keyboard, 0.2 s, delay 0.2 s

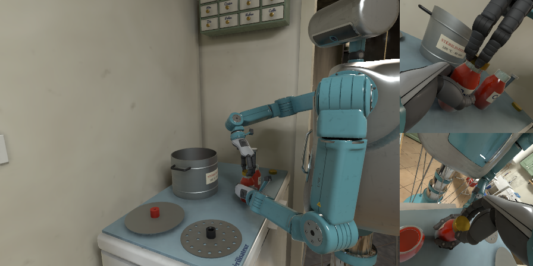R 184 361 956, 0 100 0, 24 1 -97, 36, tips 16 20 124, 24 72 125, 7 71 125. L 203 448 982, 48 27 84, 87 0 -50, 21, tips 15 -30 122, 21 -68 123, 4 -64 124. Base. Camera 504, -1 19 98, 100 4 0

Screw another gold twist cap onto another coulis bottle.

R> e19 x15 L> x15
